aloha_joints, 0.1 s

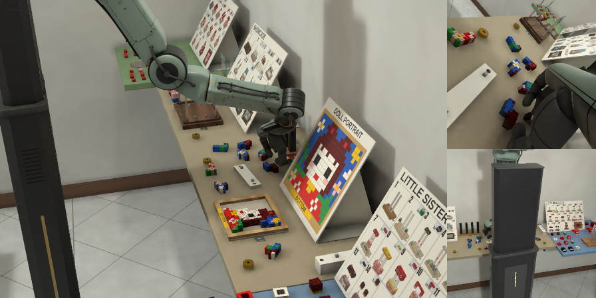R joints 15 21 55 38 -86 -120, 562 -5 33, 13 3 -99, -10 99 2, 20, tips 22 29 128, 23 83 131, 8 53 90, -13 49 80. Torso joints 810. Base. Camera -58 -1732 940, 23 87 -43, 96 -28 -5
[0.267, 0.368, 0.959, 0.662, -1.507, -2.089, 0.17, 0.022, 0.029, 0.128, 0.023, 0.083, 0.131, 0.008, 0.053, 0.090, -0.013, 0.049, 0.080, 0.810, 0.000, 0.000, 0.000]

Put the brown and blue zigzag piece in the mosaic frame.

[0.267, 0.387, 0.891, 0.663, -1.470, -2.125, 0.17, 0.022, 0.029, 0.128, 0.022, 0.083, 0.131, 0.008, 0.053, 0.089, -0.013, 0.049, 0.079, 0.810, 0.000, 0.000, 0.000]
